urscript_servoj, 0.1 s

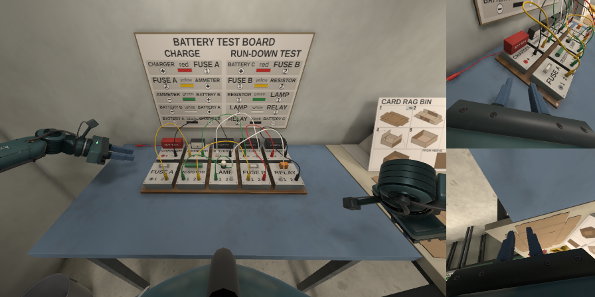R joints 102 87 -111 139 -120 112 -38, 284 -438 99, -1 -59 -81, 100 -5 3, 24. L joints 88 68 -104 72 -29 54 -83, 558 365 93, 40 -70 -59, -86 -50 1, 34. Torso joints 349. Base. Head 0 38. Camera 115 0 470, 79 0 -62, 0 -100 0
servoj([1.7759, 1.5147, -1.9439, 2.4206, -2.0861, 1.9512, -0.6553]) # right
rq_move(198) # right
servoj([1.5363, 1.1840, -1.8234, 1.2557, -0.5060, 0.9427, -1.4421]) # left
rq_move(177) # left
set_torso([0.349])
set_base([0.000, 0.000, 0.0000])
set_head([0.0015, 0.6642])

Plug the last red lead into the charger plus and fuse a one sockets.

servoj([1.7489, 1.5005, -1.9661, 2.4207, -2.1374, 1.9673, -0.6758]) # right
servoj([1.4773, 1.0738, -1.8042, 1.1648, -0.4755, 0.9189, -1.4803]) # left
set_head([0.0009, 0.6620])
